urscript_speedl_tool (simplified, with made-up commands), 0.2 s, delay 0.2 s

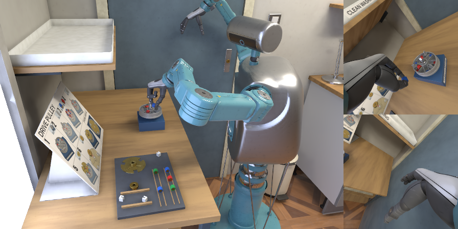R 124 311 1527, 0 100 0, -98 0 21, 96, tips 15 -12 123, 21 106 124, 4 106 125. L -64 517 1038, -14 99 3, 86 14 -49, 2, tips 15 -35 124, 16 -59 125, 7 -45 62. Base. Camera 694, 1 48 88, 100 -2 0

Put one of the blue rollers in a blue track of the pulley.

right: speedl(in_tool([0.000, 0.000, 0.000, 0.00, 0.00, 0.00]), a=5)
right: rq_move(0)
right: set_thumb([0.000, 0.000, 0.000])
right: set_index([0.000, 0.000, 0.000])
right: set_middle([0.000, 0.000, 0.000])
left: speedl(in_tool([0.201, -0.094, 0.111, 0.02, 0.02, -0.25]), a=5)
left: rq_move(255)
left: set_thumb([0.000, 0.000, 0.000])
left: set_index([0.000, 0.000, 0.000])
left: set_middle([0.000, 0.000, 0.000])
set_base([0.000, 0.000, 0.00])
